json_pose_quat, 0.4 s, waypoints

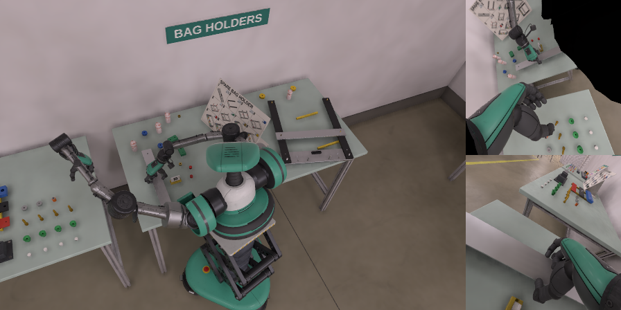R 469 185 32, -16 -2 -99, 25 97 -7, 31, tips 15 15 111, 16 77 110, 6 45 63, -11 43 56, -22 42 51. L 478 516 356, -4 46 -89, -7 89 46, 44, tips 15 -17 125, 21 -76 125, 4 -76 125, -12 -77 122, -27 -79 109. Base. Camera -529 573 1652, 44 -41 -80, -61 -79 6
{"right": {"position": [0.469, 0.185, 0.032], "rotation": [0.080, -0.130, -0.988, 0.023], "gripper": 0.031, "thumb": [0.015, 0.015, 0.111], "index": [0.016, 0.077, 0.110], "middle": [0.006, 0.045, 0.063], "ring": [-0.011, 0.043, 0.056], "little": [-0.022, 0.042, 0.051]}, "left": {"position": [0.478, 0.516, 0.356], "rotation": [0.009, 0.040, -0.971, -0.235], "gripper": 0.044, "thumb": [0.015, -0.017, 0.125], "index": [0.021, -0.076, 0.125], "middle": [0.004, -0.076, 0.125], "ring": [-0.012, -0.077, 0.122], "little": [-0.027, -0.079, 0.109]}, "base": [0.000, 0.000, 0.000]}

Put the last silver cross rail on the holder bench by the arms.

{"right": {"position": [0.469, 0.183, 0.043], "rotation": [0.087, -0.134, -0.986, 0.050], "gripper": 0.016, "thumb": [0.017, 0.040, 0.103], "index": [0.019, 0.055, 0.102]}, "left": {"position": [0.477, 0.516, 0.356]}}
